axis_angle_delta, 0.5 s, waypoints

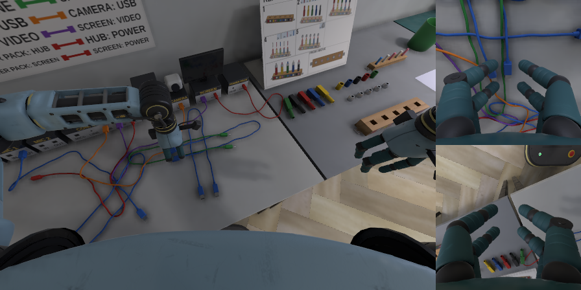R 290 -371 189, 0 0 -100, 0 100 0, 27, tips 19 -21 131, 19 21 131, -19 21 131, -19 -21 131. L 386 135 69, -1 1 -100, -98 -22 1, 26, tips 18 21 131, 19 -21 131, -19 -21 131, -19 22 131. Base. Head 0 60. Camera 119 -1 567, 50 0 -87, 0 -100 0

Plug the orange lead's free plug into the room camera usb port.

right position: 0.0 0.0 0.0; rotation: 0.90 -0.43 0.03 0.1; gripper: 2.7; thumb: 0.0 0.0 0.0; index: 0.0 0.1 0.0; middle: 0.0 0.0 0.1; ring: 0.0 0.0 0.0
left position: -0.1 -0.5 -4.7; rotation: -0.25 -0.16 0.95 1.3; gripper: 2.7; thumb: 0.0 0.0 0.0; index: 0.0 0.0 0.0; middle: 0.0 0.0 0.0; ring: 0.0 0.0 0.0
base: 0.0 0.0 0.0
head: 0.0 -0.1
